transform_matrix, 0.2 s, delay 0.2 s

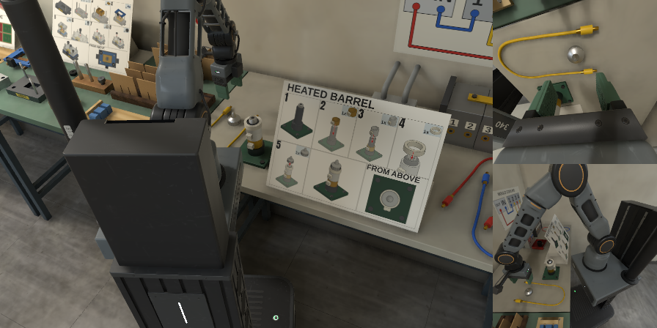R 472 -37 959, -1 0 -100, 90 -43 0, 66. Base. Camera -715 -283 1769, 71 14 -69, 10 -99 -10
matrix: 0.432 0.902 -0.005 0.472 0.902 -0.432 -0.003 -0.037 -0.005 -0.004 -1.000 0.959; gripper: 0.066
base: 0.000 0.000 0.000

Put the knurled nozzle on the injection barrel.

matrix: 0.402 0.915 -0.004 0.476 0.915 -0.402 -0.005 -0.035 -0.007 -0.002 -1.000 0.900
